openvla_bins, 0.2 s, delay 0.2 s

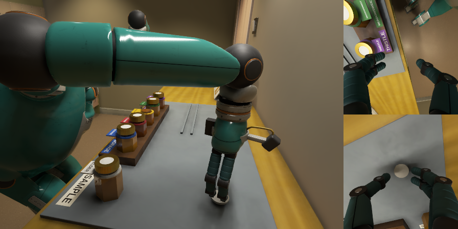R 104 140 421, -3 93 36, -48 30 -82, 43, tips 0 -31 145, 12 29 146, -12 29 146. L -144 -162 913, -2 93 37, -88 -19 44, 65, tips 0 42 145, 12 -40 146, -12 -40 146. Base. Camera 330, 2 -93 -36

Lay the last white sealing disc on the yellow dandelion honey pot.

128 133 130 128 128 128 87 128 128 128 128 128 128 128 128 128 128 128 128 128 128 128 132 128 128 128 128 128 128 128 128 128 128 128 128
